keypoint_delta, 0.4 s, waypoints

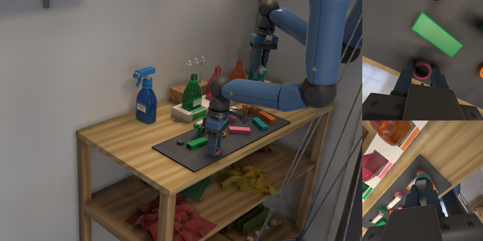R 357 631 1785, 0 100 0, 98 0 17, 17. L 170 804 1405, 0 100 0, 42 0 91, 37. Base. Camera 828, 3 45 89, 100 -7 0

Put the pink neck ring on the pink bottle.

R512472581508499494483499515 L503438550498500497501500505 B500500500
